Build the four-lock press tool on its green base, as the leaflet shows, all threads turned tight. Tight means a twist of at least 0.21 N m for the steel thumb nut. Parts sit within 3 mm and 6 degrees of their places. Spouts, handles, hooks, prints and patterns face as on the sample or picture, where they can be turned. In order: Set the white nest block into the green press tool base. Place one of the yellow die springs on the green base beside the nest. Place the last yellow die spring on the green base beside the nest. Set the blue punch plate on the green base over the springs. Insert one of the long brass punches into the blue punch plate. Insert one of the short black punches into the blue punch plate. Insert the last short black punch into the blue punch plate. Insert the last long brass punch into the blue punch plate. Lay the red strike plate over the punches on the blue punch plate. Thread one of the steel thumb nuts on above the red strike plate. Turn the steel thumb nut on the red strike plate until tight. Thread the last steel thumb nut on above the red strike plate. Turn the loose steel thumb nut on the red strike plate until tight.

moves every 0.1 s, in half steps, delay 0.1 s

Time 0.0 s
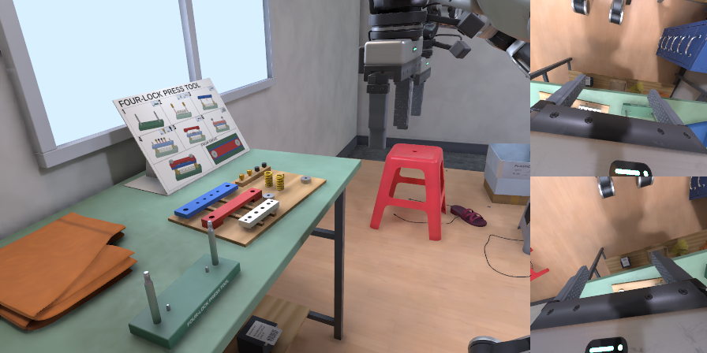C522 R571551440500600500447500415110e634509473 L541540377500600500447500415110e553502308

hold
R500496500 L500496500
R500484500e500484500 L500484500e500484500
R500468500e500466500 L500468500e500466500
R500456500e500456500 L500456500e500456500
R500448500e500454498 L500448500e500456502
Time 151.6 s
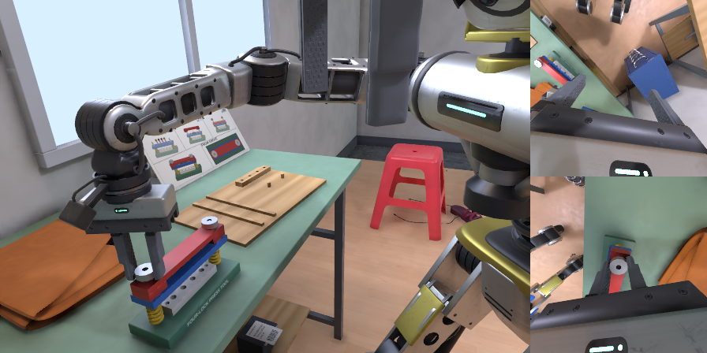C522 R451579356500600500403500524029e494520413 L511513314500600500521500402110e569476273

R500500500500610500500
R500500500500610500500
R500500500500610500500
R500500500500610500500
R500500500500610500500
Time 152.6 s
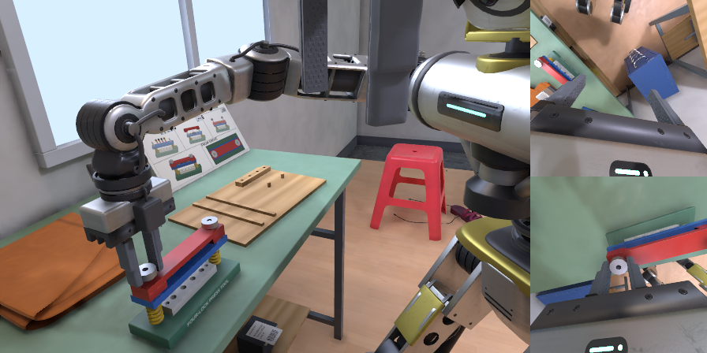C522 R451579356500600500567500574029e495517413 L511513314500600500521500402110e569476273

R500500500500610500500
R500500500500610500500
R500500500500608500500
R500500500500602500500
R500500500500564500500
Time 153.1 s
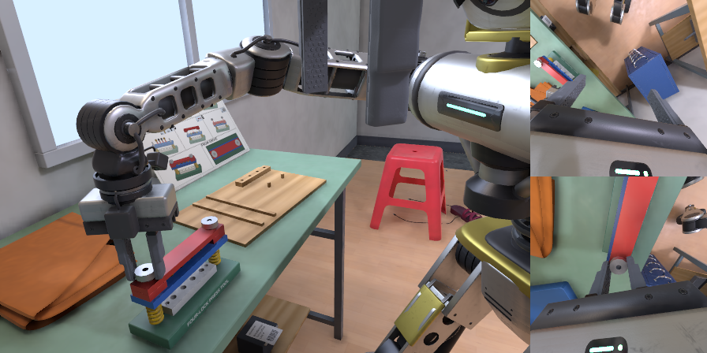C522 R451579356500600500598500482029e496515412 L511513314500600500521500402110e569476273

R500500500500524500500
hold
hold
R500500500500498500510
hold
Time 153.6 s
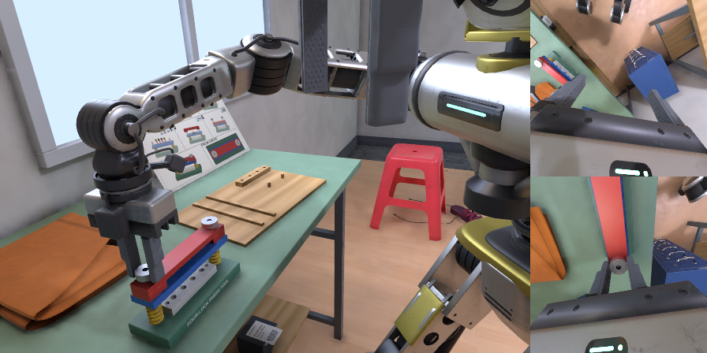C522 R451579356500600500593500464033e496515412 L511513314500600500521500402110e569476273

R500500500500492500500
R500500500500456500500
R500502500500414498500
R500502500500394498500
R500500500500390500500
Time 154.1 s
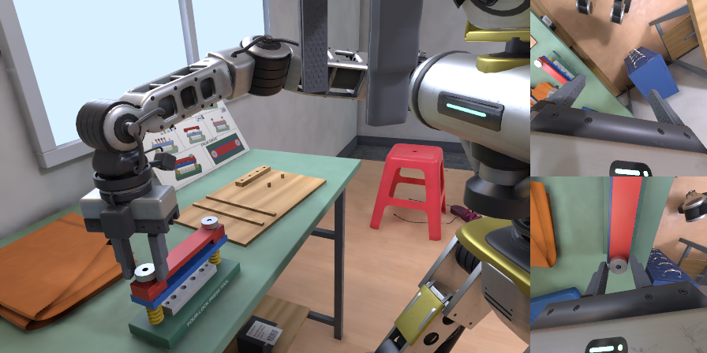C522 R451579356500600500600500507039e495517412 L511513314500600500521500402110e569476273

R500498502500390502500
R500500500500390500500
R500502500500392500500
R500500498500392500500
R498500500500390500500
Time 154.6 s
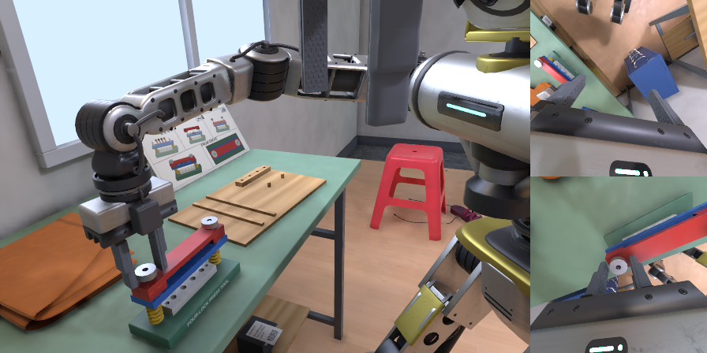C522 R451579356500600500546500589039e495519413 L511513314500600500521500402110e569476273

R500500500500390500500
R500500500500390500500
R500500500500390500500
R500500500500390500500
R500500500500390498500e502500500
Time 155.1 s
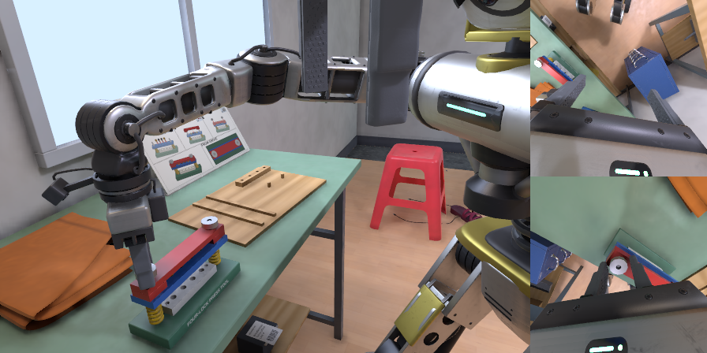C522 R451579356500600501447499585039e494520413 L511513314500600500521500402110e569476273

R500500500500392498500
R500500500498392500500
R500500500498390500500
R500500500500390500500
R500500500500390500500
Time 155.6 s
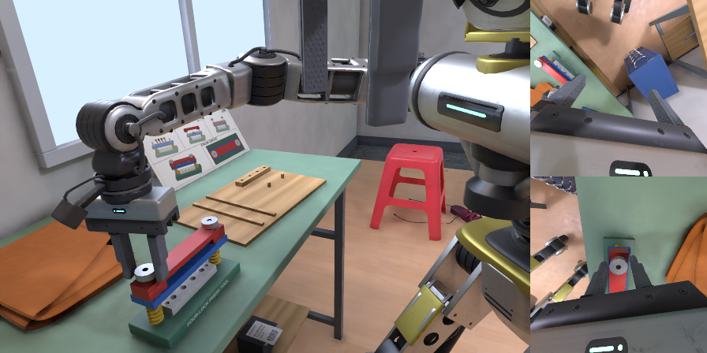C522 R451579356500600500400500499039e494521414 L511513314500600500521500402110e569476273

R500500500500390500500
R500500500500392500500
R500500500500392500500
R500500500500390500500
R500500500500390500500
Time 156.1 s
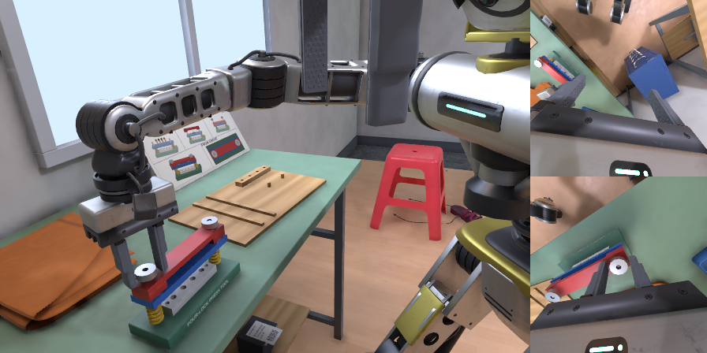C522 R451579356500600500449500414039e494523414 L511513314500600500521500402110e569476273

R500500500500390500500
R500500500500390500500
R500500500500390500500
R500500500500398500500
R500500500500436500500
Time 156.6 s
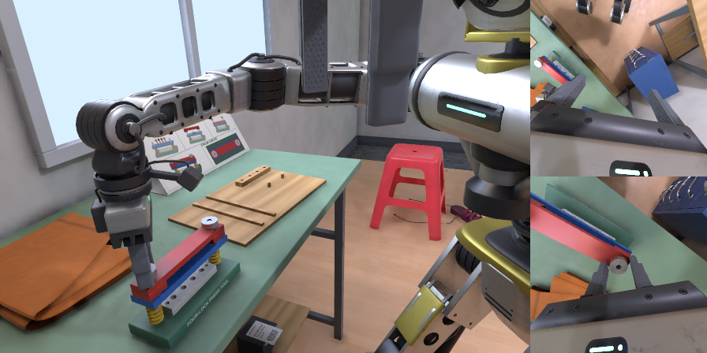C522 R451579356500600500548500412039e494524414 L511513314500600500521500402110e569476273

hold
hold
hold
R500500500500500500461
hold
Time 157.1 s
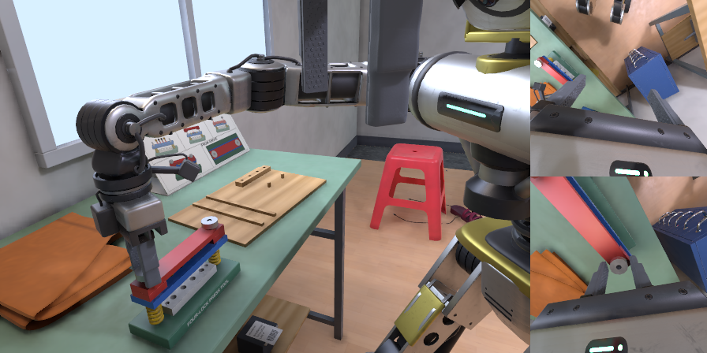C522 R451579356500600500563500422038e494524414 L511513314500600500521500402110e569476273

hold
hold
R500500500500524500500
R500500500500568500500
R500500500500600500500e500490496
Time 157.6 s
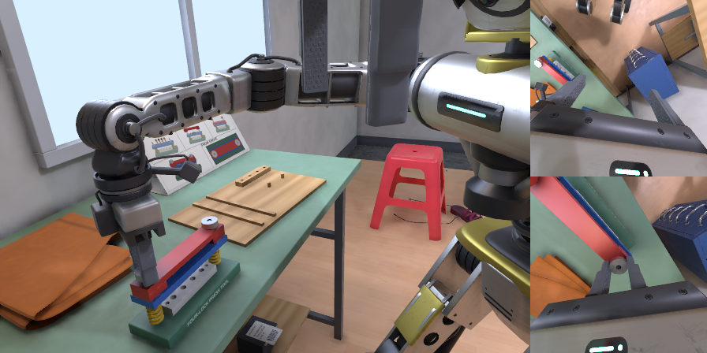C522 R451579356500600500543500410029e494524414 L511513314500600500521500402110e569476273

R500500500500608500500
R500500500500608500500
R500500500500610500500
R500500500500610500500
R500500500500610500500
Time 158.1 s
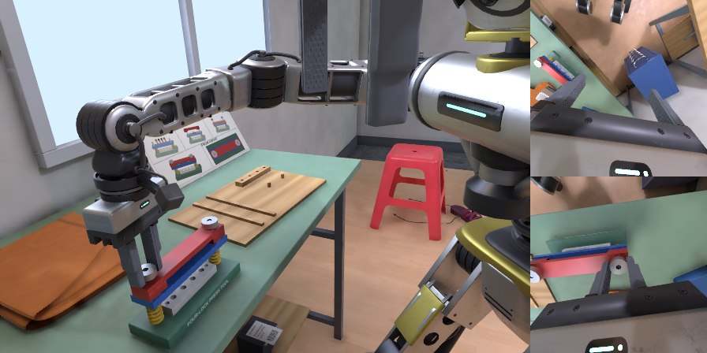C522 R451579356500600500446500416029e494522414 L511513314500600500521500402110e569476273

R500500500500610500500
R500500500500610500500
R500500500500610500500
R500500500500608500500
R500500500500608500500
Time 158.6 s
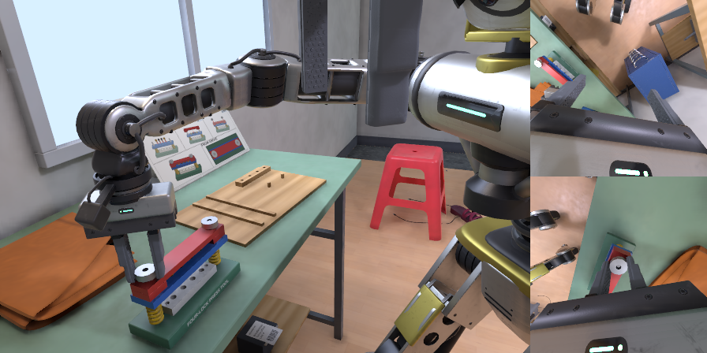C522 R451579356500600500400500503029e494521414 L511513314500600500521500402110e569476273

R500500500500610500500
R500500500500610500500
R500500500500610500500e502488496
R500500500500610500500
R500500500500610500500
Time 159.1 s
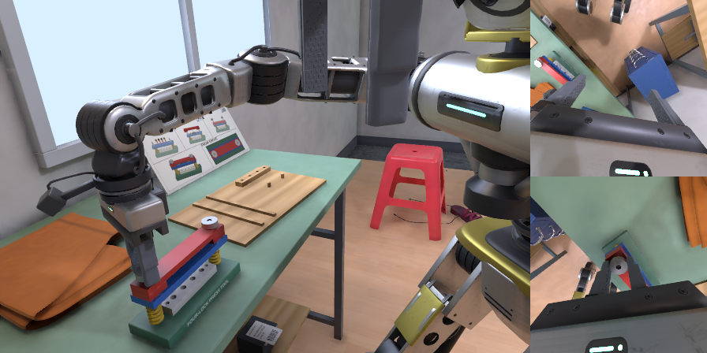C522 R451579356500600500451500587029e495519413 L511513314500600500521500402110e569476273

R500500500500610500500
R500500500500610500500
R500500500500608500500
R500500500500608500500
R500500500500610500500
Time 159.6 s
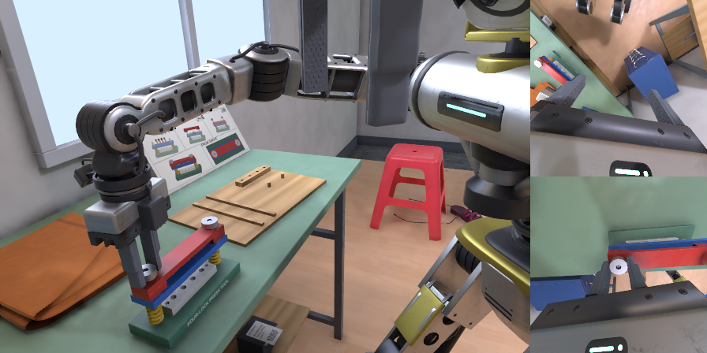C522 R451579356500600500549500587029e495518413 L511513314500600500521500402110e569476273

R500500500500610500500
R500500500500610500500
R500500500500610500500
R500500500500610500500
R500500500500610500500
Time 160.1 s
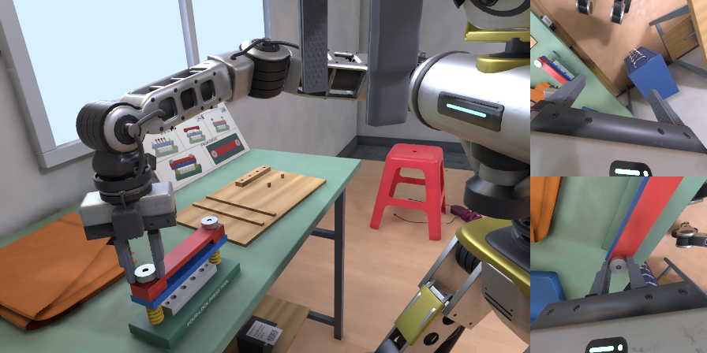C522 R451579356500600500600500502029e495516412 L511513314500600500521500402110e569476273

R500500500500584500500
R500500500500540500500
hold
R500500500500502500500
hold
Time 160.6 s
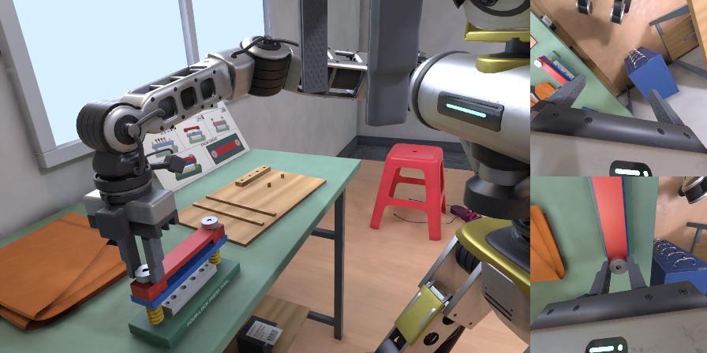C522 R451579356500600500593500464029e495516412 L511513314500600500521500402110e569476273

hold
R500500500500500500510
hold
hold
hold
R500500500500474500500
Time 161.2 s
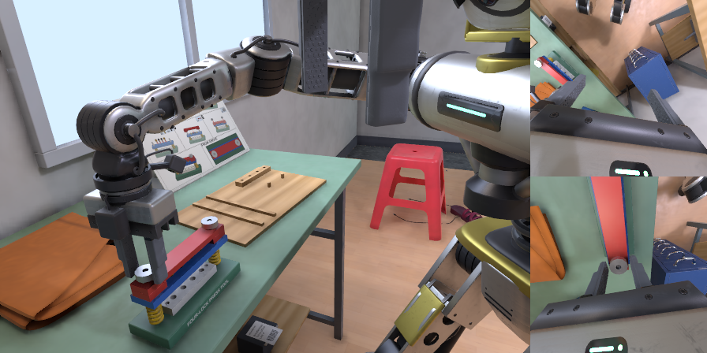C522 R451579356500600500593500464039e495516412 L511513314500600500521500402110e569476273

R500500500500432500500
R500500500500402500500e498504498
R500500500500392500500
R500500500500390500500
R500500500500390500500
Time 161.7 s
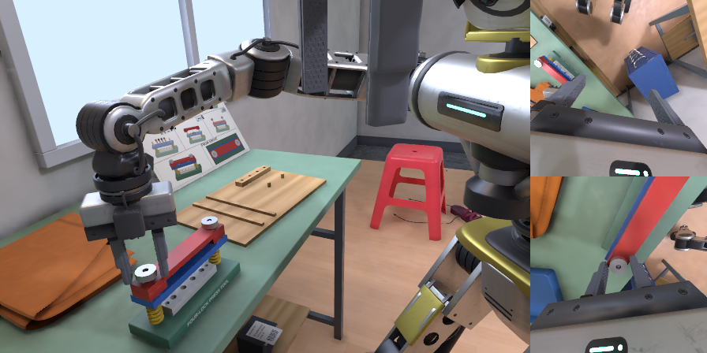C522 R451579356500600500589500546039e495517413 L511513314500600500521500402110e569476273

R500500500500390500500
R500502500500390500500
R500500500500392500500
R498500500500392500500
R500500500500390500500
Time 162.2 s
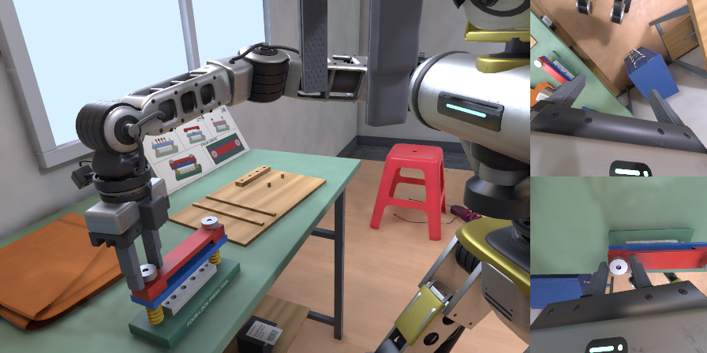C522 R451579356500600500506500600039e495519413 L511513314500600500521500402110e569476273

R500500500500390500500
R500500500500390500500
R500500500500390500500
R500500500500392500500
R500500500500392500500
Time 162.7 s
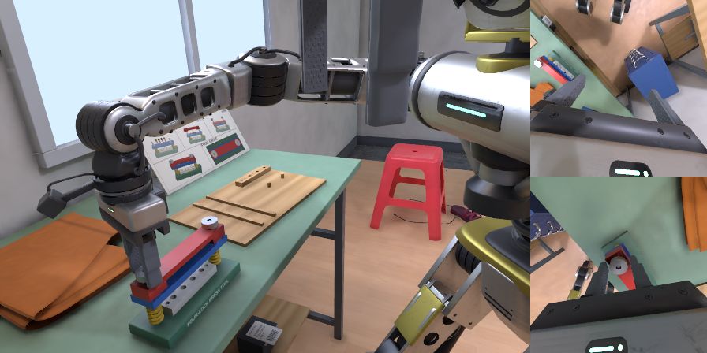C522 R451579356500600500418499557039e494521413 L511513314500600500521500402110e569476273

R500500500500390498500
R500500500500390498500
R500502500500390500500e500498500
R500500500498390500500
R500498500498392500500
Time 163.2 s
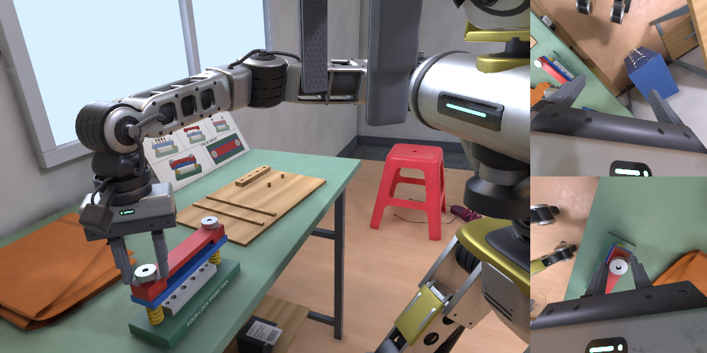C522 R451579356500600500409500458039e494522414 L511513314500600500521500402110e569476273

R500500500500392500500
R500500500500390500500
R500500500500390500500
R500500502500390500500
R500500500500390500500
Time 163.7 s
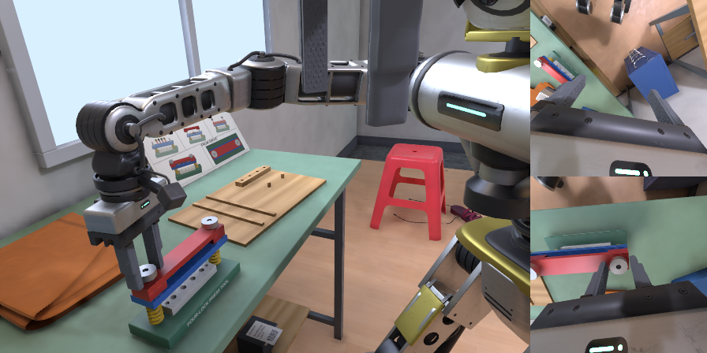C522 R451579356500600500489500401039e494523414 L511513314500600500521500402110e569476273

R500500500500392500500
R500502500500392500500
R500502500500414500500
R500500500500458500500
hold
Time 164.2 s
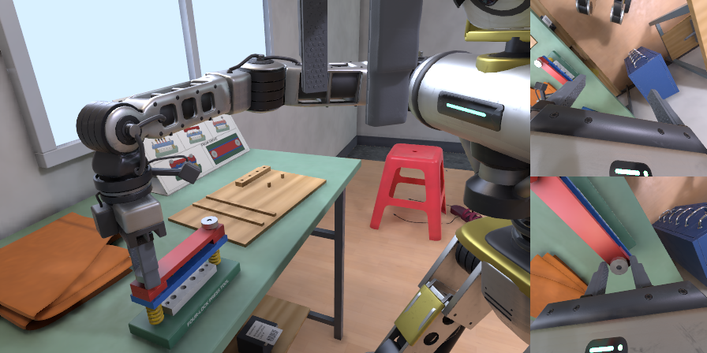C522 R451580356500600500563500422039e494524414 L511513314500600500521500402110e569476273

hold
R500500500500500500461
hold
hold
hold
R500500500500508500500
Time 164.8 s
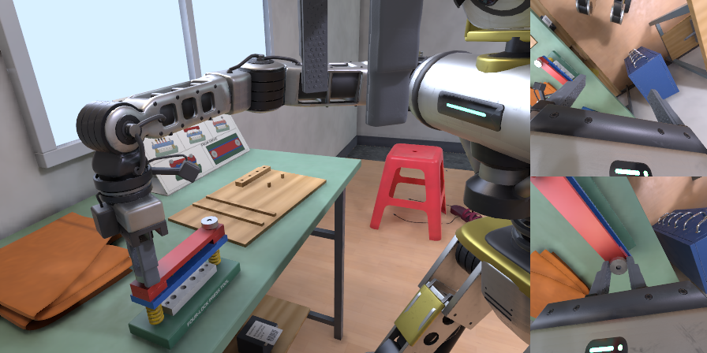C522 R451580356500600500564500423029e494524414 L511513314500600500521500402110e569476273

R500500500502546500500
R500500500502588500500
R500500500500606500500
R500500500500608502500
R500500500500610500500
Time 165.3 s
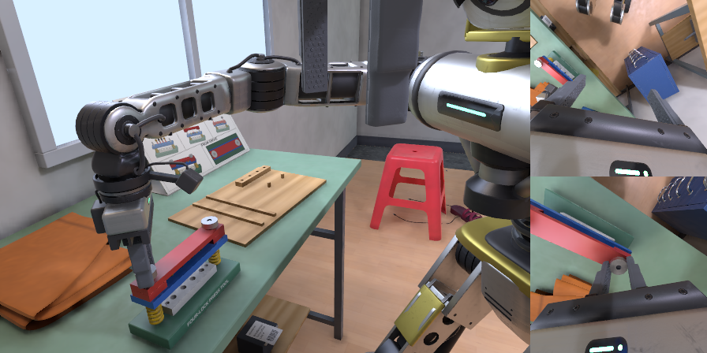C522 R451580356500600500505500400029e494523414 L511513314500600500521500402110e569476273

R500500500500610500500e502488500
R500500500500610500500
R500500500502610500500
R500500500502610500500
R500500502500610500500
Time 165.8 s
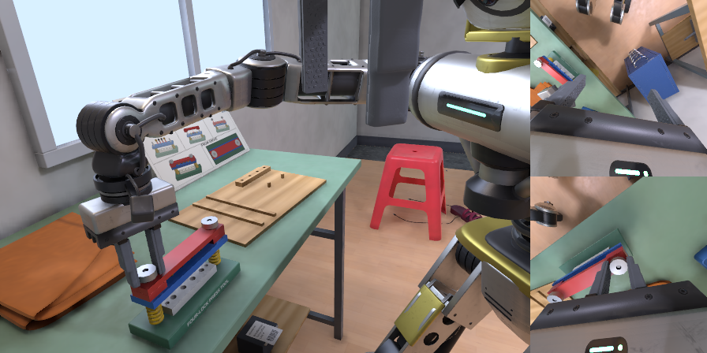C522 R451580356500600500417500445029e494522414 L511513314500600500521500402110e569476273

R500500502500608500500
R500500502500608500500
R500500502500610500500
R500500502502610500500
R500500502502610500500
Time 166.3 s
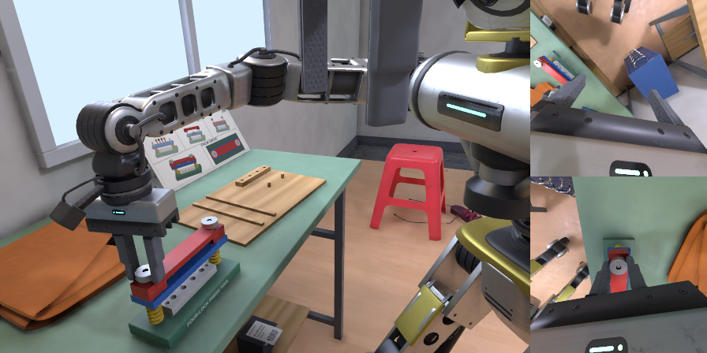C522 R451580356500600500410500543029e494521414 L511513314500600500521500402110e569476273

R500500502500610500500
R500500500500610500500
R500500500500610500500
R500500500500610500500
R500500500500610500500
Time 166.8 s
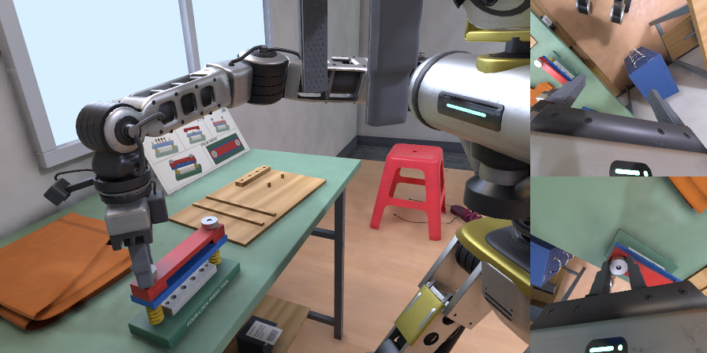C522 R451580356500600500490500600029e495520413 L511513314500600500521500402110e569476273

R500500500500608500500e501488494
R500500500500608500500
R500500500502610500500
R500500500502610500500
R500500500500610500500
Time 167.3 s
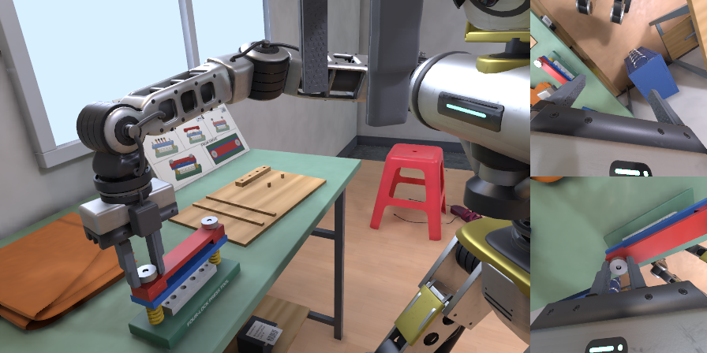C522 R451580356500600500580500560029e495517412 L511513314500600500521500402110e569476273

R500500500500610500500
R500500500500610500500
R500500500500602500500
R500500500500564500500
hold
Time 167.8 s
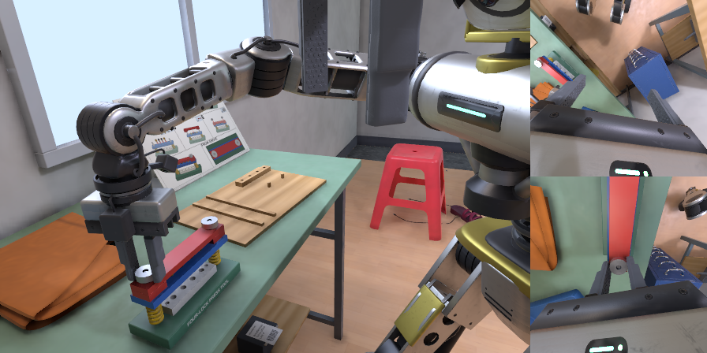C522 R451580356500600500595500468029e496516412 L511513314500600500521500402110e569476273

hold
R500500500500500500500
R500500500500500500510
hold
hold
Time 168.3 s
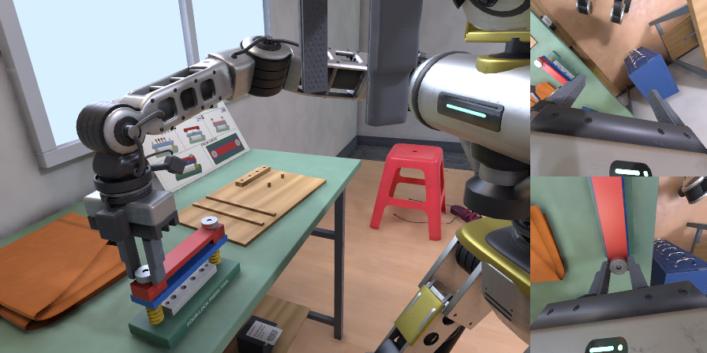C522 R451580356500600500593500464039e496516412 L511513314500600500521500402110e569476273

hold
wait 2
R500500500500494500500
R500500500500458500500
R500500500500418500500
R500500500500400500500
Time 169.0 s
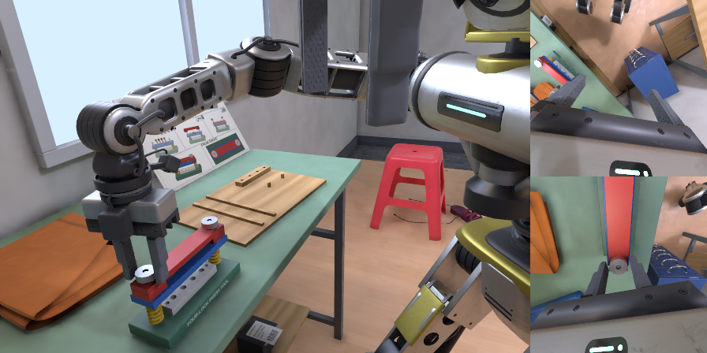C522 R451580356500600500600500495039e495516412 L511513314500600500521500402110e569476273

R500500500500396500500
R500500500500396500500
R500500500500396500500
R500500500500396500500
R500500500500396500500
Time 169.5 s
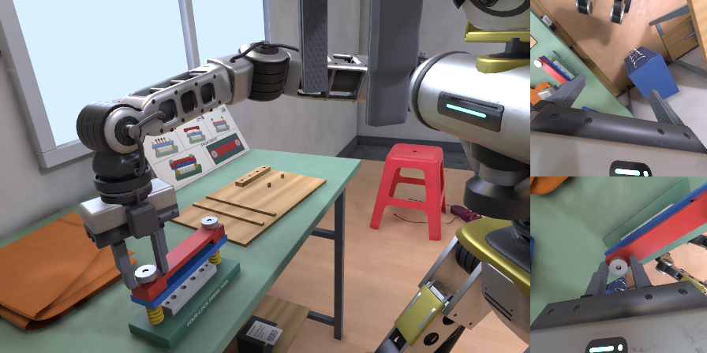C522 R451580356500600500560500580039e495518413 L511513314500600500521500402110e569476273

R500500500500396500500
R500500500500396500500
R500500500500396500500
R500500500500396500500
R500500500500398500500
